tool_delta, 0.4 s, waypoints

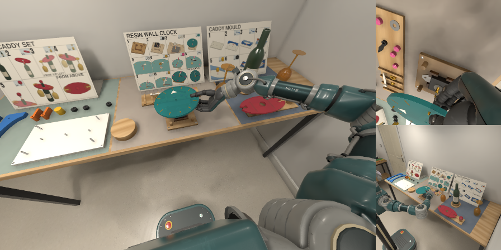R 21 368 430, -99 0 14, 0 100 -1, 2, tips 15 38 124, 21 54 124, 4 55 124, -12 55 121, -27 54 108. Base. Head -14 53. Camera 492, 0 80 60, 100 0 0

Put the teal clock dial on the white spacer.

R506528491502498500498t506541474i499479489m501491496r500497499l500500500 B500500500 E501500
